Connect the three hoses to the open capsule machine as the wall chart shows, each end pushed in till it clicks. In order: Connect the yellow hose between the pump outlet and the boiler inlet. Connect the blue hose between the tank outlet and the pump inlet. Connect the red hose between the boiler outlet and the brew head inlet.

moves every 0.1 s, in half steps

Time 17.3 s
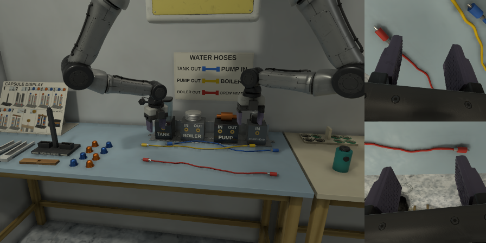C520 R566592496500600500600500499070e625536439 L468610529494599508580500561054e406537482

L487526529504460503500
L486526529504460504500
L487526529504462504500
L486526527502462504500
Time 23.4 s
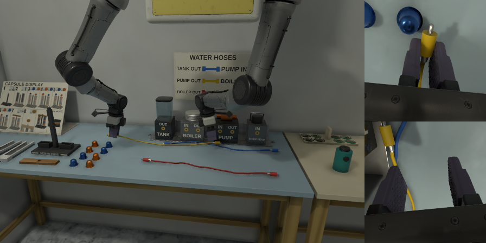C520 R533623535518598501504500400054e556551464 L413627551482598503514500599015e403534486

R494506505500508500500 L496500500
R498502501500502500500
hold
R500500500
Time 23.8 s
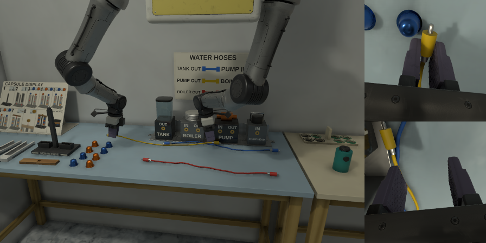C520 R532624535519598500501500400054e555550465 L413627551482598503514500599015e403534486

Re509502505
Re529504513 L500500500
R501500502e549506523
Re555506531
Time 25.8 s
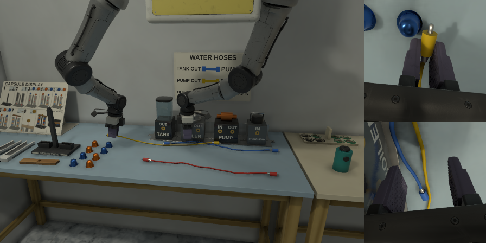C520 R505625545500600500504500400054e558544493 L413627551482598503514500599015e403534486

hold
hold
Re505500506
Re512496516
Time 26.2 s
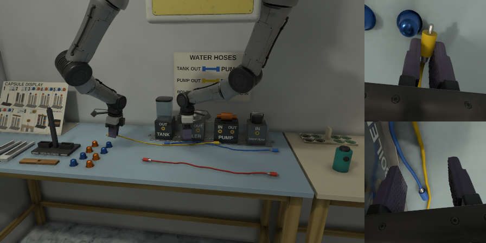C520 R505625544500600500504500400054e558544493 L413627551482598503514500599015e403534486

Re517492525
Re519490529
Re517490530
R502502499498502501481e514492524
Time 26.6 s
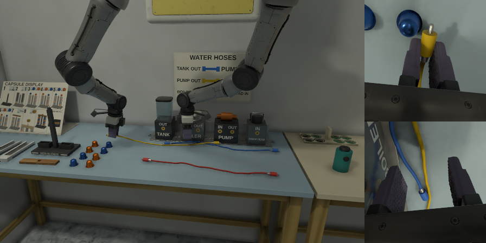C520 R505625544500600500504500400054e562543498 L413627551482598503514500599015e403534486

R507508501
R517520498500506500500
R525532497500508500500
R529538495500510500500
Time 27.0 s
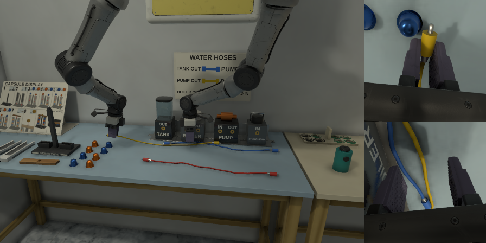C520 R509630544500600500500500400054e563543499 L413627551482598503514500599015e403534486

R528540497500508500500
R520538499500506500500
R509532500500504500500
R503524501
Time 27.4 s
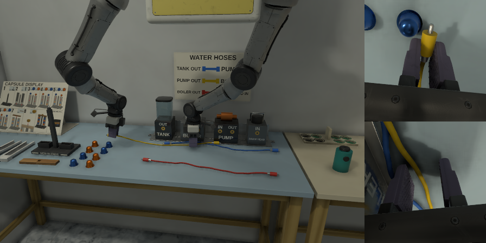C520 R512637544500600500496500400035e560542499 L413627551481598503514500599015e403534486

R500514500
R502508499
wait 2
R500502500
R500502500500500500465
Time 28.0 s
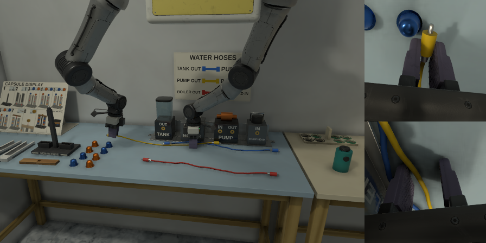C520 R512639544500600500495500400035e558542499 L413627551482598503514500599015e403534486

hold
hold
hold
hold
hold
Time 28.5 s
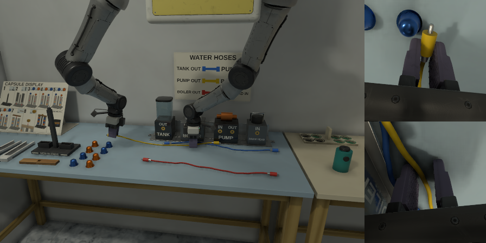C520 R512639544500600500495500400018e558542499 L413627551482598503514500599015e403534486

hold
hold
hold
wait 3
R499494498 L502500499
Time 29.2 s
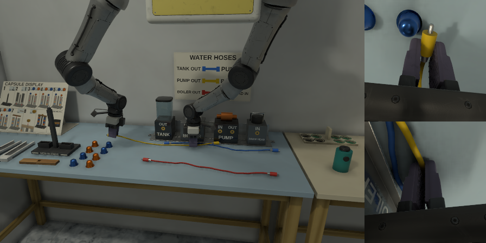C520 R512639544500600500495500400005e558542499 L413627551482598503514500599015e403534486

R498484496 L504500498
R500464496 L508498494
R502448495e555510493 L510498493
R504432489 L514496488
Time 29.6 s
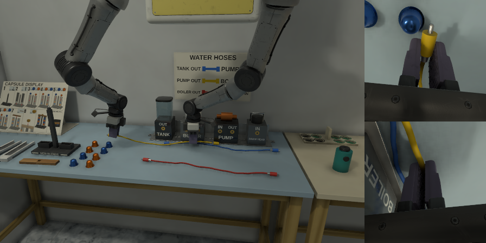C520 R512632543500600500495500400005e565544497 L414627550482598503514500599015e403534485

R507422483 L517494485
R514426464500502500500 L521496474
R520442446500504500500 L522496464
R525472429498506501500e558514455 L525498456
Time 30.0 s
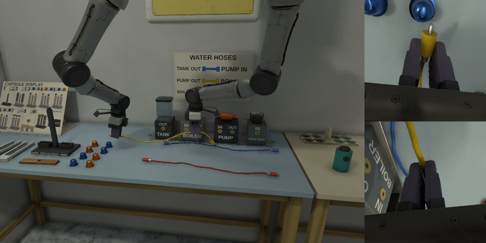C520 R514617536500600501494501400005e579546492 L418626545482598503514500599015e402534481

R528500421497508499500 L523500451
R524532426499510498500e520518432 L518504455e494496474
R514554437500508500500e498518434 L512504465e496496482
R503566456500506500500 L506504477e498498487
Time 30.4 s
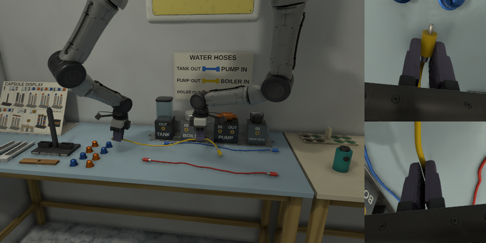C520 R519622521500600500488500401005e584550479 L422626536481598503514500599015e401533475

R493566477 L506504486e500500491
R485560492 L503504492
R480552496
R484536499 L499502498
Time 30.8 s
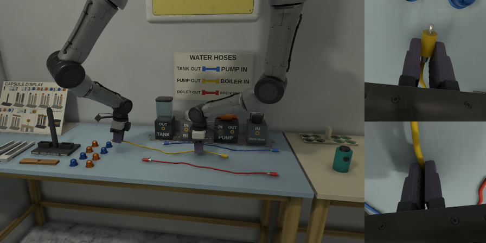C520 R517635518500600500487500401005e576551478 L422627534481598503514500599015e401533474

R489524501500500500517
hold
R498504501
hold
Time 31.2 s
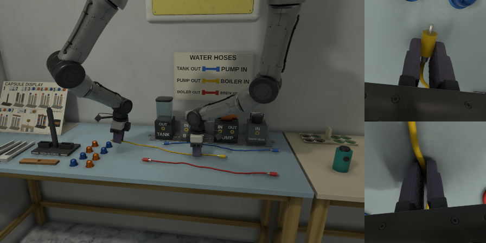C520 R515638518500600500487500401013e573550478 L423627534482598503514500599015e401533474

hold
hold
R502498499500500500512
R504490500
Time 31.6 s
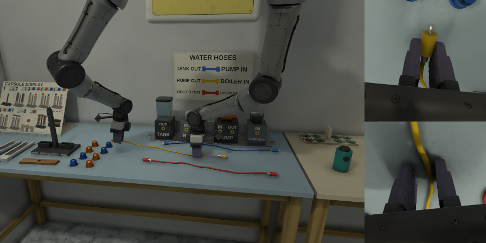C520 R515638518500600500487500401031e573550478 L423627534482598503514500599015e401533474

R511480499
R527466496500500496500
R546456493498500487520
R564452490497500481500e547502477
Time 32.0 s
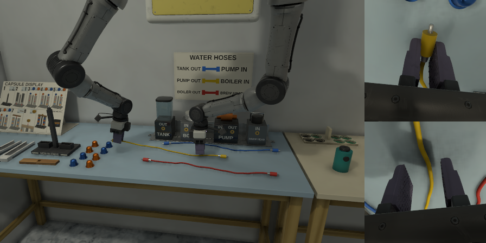C520 R520632517504600499487500401043e580551476 L423627534482598503514500599015e401533474

R572456491497500477500e541502475
R560468490496500479500
R539478494498500483500
R521488498
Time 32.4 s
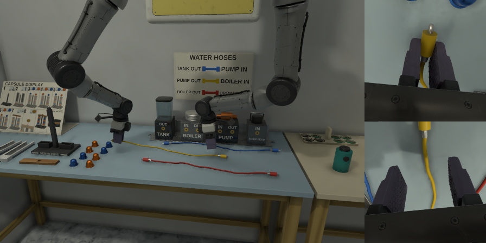C520 R532624515517598498487500401054e587551472 L423627534482598503514500599015e401533474

hold
hold
hold
R506508499500504500472
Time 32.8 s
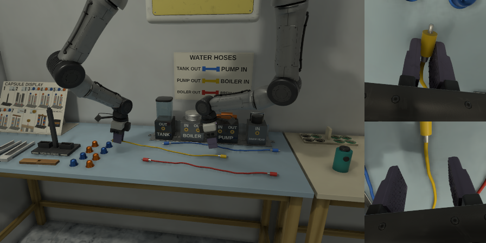C520 R533624515519598498487500401054e588551472 L423627534482598503514500599015e401533474

R513518496500510500500
R527530491500514500500e501504479
R533536490500516500500e496504469
R532540488500516500500
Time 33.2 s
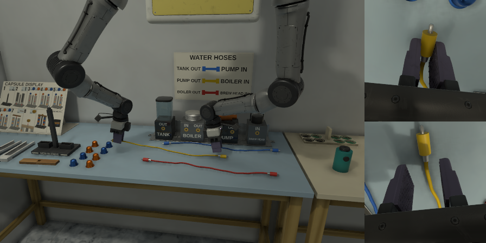C520 R539630514519598495477500403031e588551469 L423627534482598503514500599015e401533474

R522538491500512500500
R512532496
R504526500
R501520502
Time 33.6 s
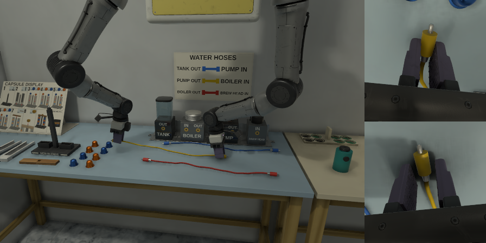C520 R541637513518598495473500404026e586552467 L423627534481598503514500599015e401533474

R498512501
R498506501
hold
hold
R500504500500500500474
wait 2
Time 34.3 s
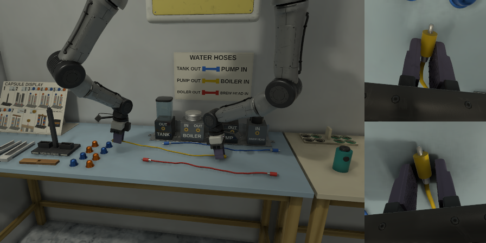C520 R541638513518598495473500404026e585552468 L423627534482598503514500599015e401533474

hold
hold
hold
hold
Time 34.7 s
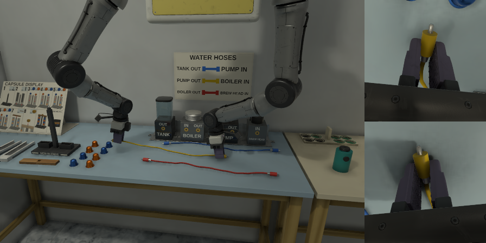C520 R541638513518598495473500404015e585552468 L423627534482598503514500599015e401533474

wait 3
R499494498
R501484497499498498500 L502500499
R505472502500492500500 L512498501500506500500
R512464505500484500500 L523496502500516500500
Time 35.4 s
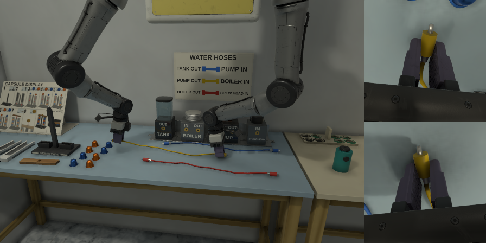C520 R541635513519598495475500403015e587552467 L423627534481598503516500599015e401533474

R518466509498474501500 L536494505500526500500
R523472511500466500500e543492514 L544492507500532500500
R524476513500462500500 L551492508500536500500
R526478512500462500500 L555492506500538500500
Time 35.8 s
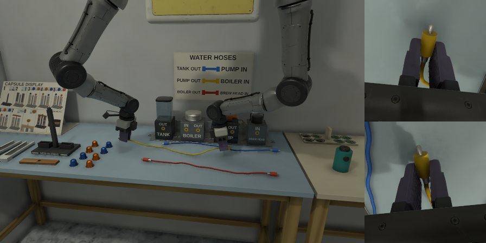C520 R546628515519598500497500400015e595550469 L432625535483598507537500593015e402534476

R525480510498460501500 L552492506500538500500
R526482512500460500500 L552492506500536500500
R525482514500462500500 L552492506500536500500
R524482513500462500500e539482521 L553492507500538500500e507502523
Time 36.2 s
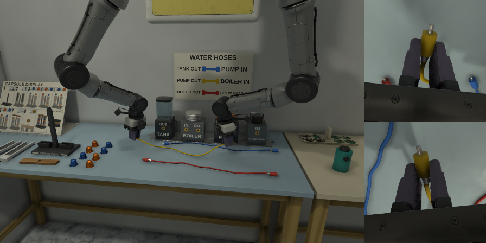C520 R551624518518598505526500403015e603547471 L443624536485598512560500580015e404535478

R526484512500460500500e542482522 L552492506499538498500
R524486513500460500500e540482518 L553492507499538498500
R523486511500462500500e537482515 L554494505499538498500
R524486513500462500500 L552492506500538500500
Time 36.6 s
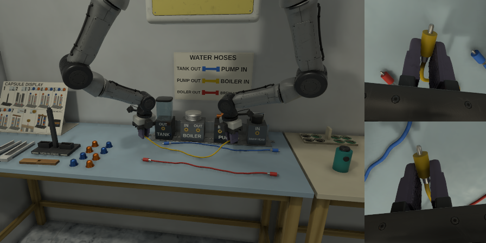C520 R556621520517598510552500414015e612543475 L454622537489598515580500560015e406536483

R526488512500460500500 L553492507500536500500
R526490512498460501500 L555492506500536500500
R525492510498462501500 L554492505500538500500
R524492513500462500500 L552492506500538500500
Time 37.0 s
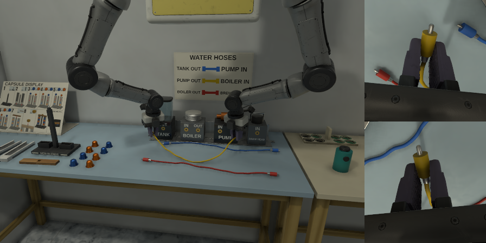C520 R561619522513598513574500432015e619539478 L465620538493598518593500537015e409538487

R523494511500460500500 L553490507500538500500
R524494513500460500500e532474520 L554492505499536498500
R524494513500460500500e531474522 L554492505499538498500
R524494513500462500500e529474519 L552492506500538500500
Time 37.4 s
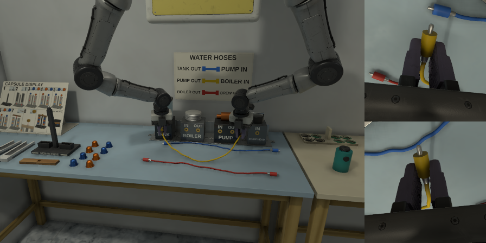C520 R566618525509598517590500456015e625534481 L476619540499598518599499510015e413539493

R523498511500462500500 L552492506500536500500
R522498509500466500500 L546492504500532500500
R517498507500474500500 L535494503500526500500
R509500505498482501500 L523496502500518500500
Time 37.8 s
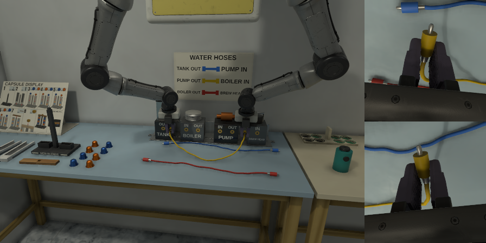C520 R571617527504598519598500479015e630530484 L485617541503598519599500487015e417540498

R504500503 L512498501
R501500502500498500500
hold
R499500498
R500500500 L500500500
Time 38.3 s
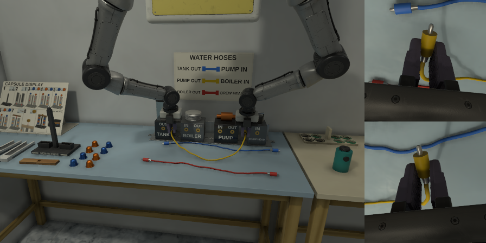C520 R571617527504598518599500483015e630529484 L487617541503598518599500483015e418540498

R490502503 L512502501
R476502510500498500500 L525504501e519506511
R458506519 L543506506
R448510526498498501500 L555510508
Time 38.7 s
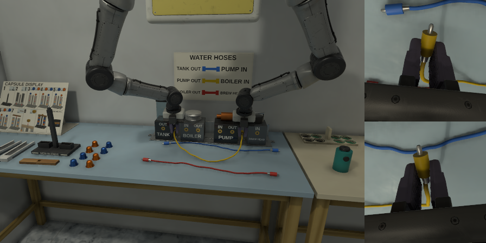C520 R567618529503598518599500484015e627531486 L492618541503598518599500484015e422541500

R452516530 L555518515
R465522533e459512529 L544524521
R479522535 L527522527
R492518533 L517518530
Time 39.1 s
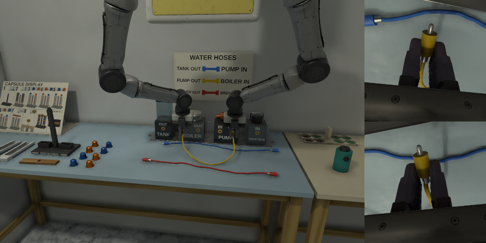C520 R559622536503598518599500484015e618535492 L501622545503598518599500484015e432544503

R501510529 L509510527
R503502525 L507504523
R504498522 L504498522
R504498521 L503498523
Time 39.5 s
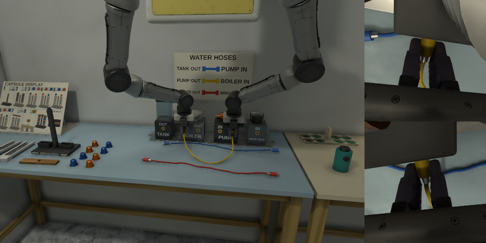C520 R559623540503598517599500484015e616535495 L502623550503598518599500484015e436544506

R503498525 L503498525
R504498531 L503496530
R504498531 L504496531
R505496533 L504496531
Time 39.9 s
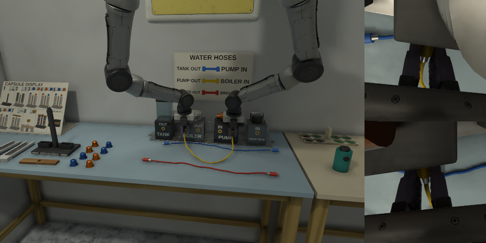C520 R559623542503599516599500484015e615534496 L503623551503598517599500484015e437544507

L503496530
R503496523 L503496523
R501498511 L501498511
R500500500 L499500498
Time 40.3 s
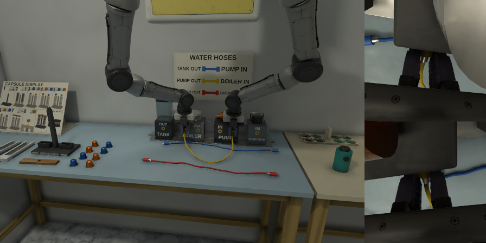C520 R559623542503599516599500484015e615534496 L503623552503598517599500483015e437544507

R498500496 L498500496
L498500496
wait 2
R498500496500500500512 L498500496500500500512
hold
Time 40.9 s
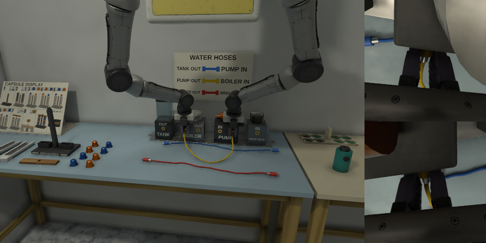C520 R559623542503598517599500484015e615535495 L503623552504598518599499483015e436544506

hold
hold
hold
hold
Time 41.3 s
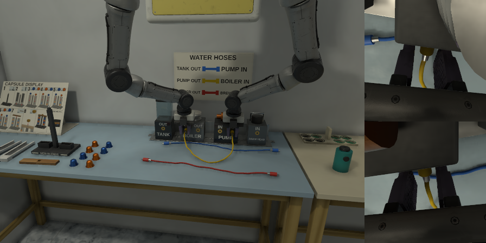C520 R559623542503598517599500484027e615535495 L503623551504598518599499483027e436544506

R502494499 L499494498
R499484494 L499484494
R501474488500502500500e520490499 L496474488500498500500
R505466482500506500500 L495462485500492500500
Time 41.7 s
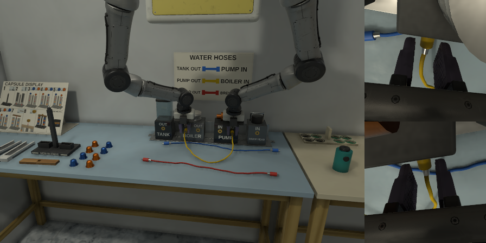C520 R559620541503598517599500484027e617534494 L502620550504598518599499484027e434544505

R513468480500516500527 L492462484501482502527e480498492
R519478479500524500500 L491470487500472500500
R524490481500530500500 L489480487500466500500
R527496482500534500500 L488484488500462500500
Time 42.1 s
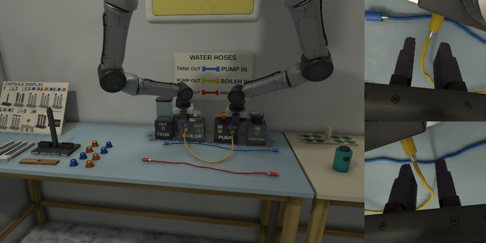C520 R563615537506598517595500469029e622533490 L500614547500598519600500502027e431544502

R530498483502534499500 L488488490500462500500
R529500486502534499500 L489490492500462500500
R528502484500534500500 L488492495500460500500
R529502486500534500500e511498481 L488494493500460500500
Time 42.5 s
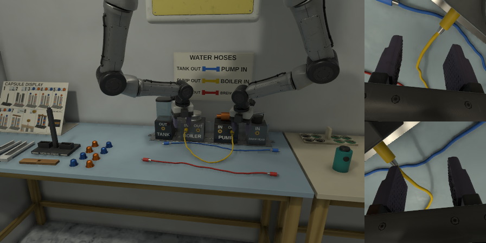C520 R569615533510598516584500446054e624534484 L498611545495598518596499530054e432546497

R530502488500536500500 L488496495501460502500
R530502489500536500500 L490498494500462500500
R531504487500534500500 L489502496500462500500
R530504488500534500500 L487504495500462500500e511506486
